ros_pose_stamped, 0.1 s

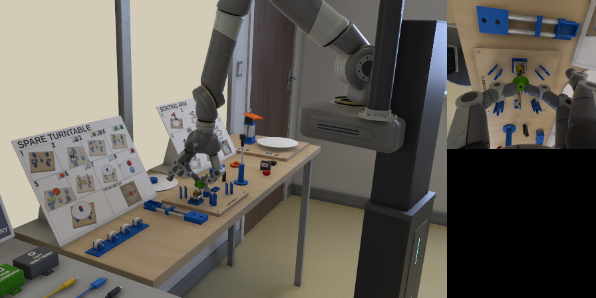R 472 208 879, 9 3 -100, 97 21 9, 10, tips 0 -19 158, 30 95 176, 0 14 160, -30 95 176. Base. Camera -429 1189 1356, 61 -75 -27, -77 -64 3
pose: {position: {x: 0.4719, y: 0.2081, z: 0.8792}, orientation: {x: 0.628, y: 0.777, z: 0.038, w: 0.025}}
gripper: {position: 0.0097}
thumb: {thumb_x: 0.0000, thumb_y: -0.0187, thumb_z: 0.1582}
index: {index_x: 0.0303, index_y: 0.0950, index_z: 0.1759}
middle: {middle_x: 0.0000, middle_y: 0.0143, middle_z: 0.1603}
ring: {ring_x: -0.0303, ring_y: 0.0949, ring_z: 0.1763}
base: {forward: 0.0000, left: 0.0000, turn_left: 0.000}

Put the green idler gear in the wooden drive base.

pose: {position: {x: 0.4718, y: 0.2082, z: 0.8741}, orientation: {x: 0.628, y: 0.777, z: 0.029, w: 0.020}}
gripper: {position: 0.0000}
thumb: {thumb_x: 0.0000, thumb_y: -0.0137, thumb_z: 0.1556}
index: {index_x: 0.0303, index_y: 0.0947, index_z: 0.1761}
middle: {middle_x: 0.0000, middle_y: 0.0058, middle_z: 0.1561}
ring: {ring_x: -0.0303, ring_y: 0.0946, ring_z: 0.1765}
